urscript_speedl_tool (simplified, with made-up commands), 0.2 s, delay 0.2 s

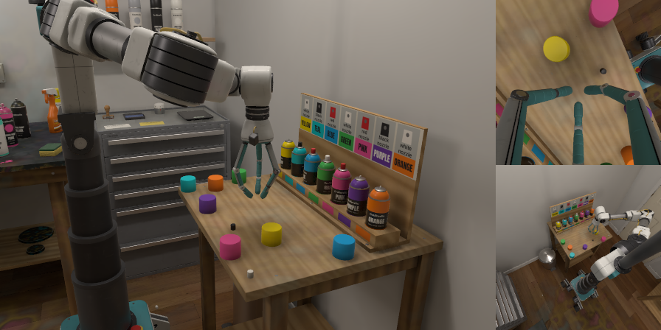R 26 415 959, 1 100 0, -80 1 61, 24, tips 0 -18 199, 16 9 200, -16 9 199. Base. Camera 1364, 0 33 94, 100 -1 0

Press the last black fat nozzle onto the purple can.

speedl(in_tool([0.033, 0.023, 0.075, 0.00, 0.00, 0.00]), a=5)
rq_move(219)
set_thumb([0.000, 0.000, 0.000])
set_index([0.000, 0.000, 0.000])
set_middle([0.000, 0.000, 0.000])
set_base([0.000, 0.000, 0.00])
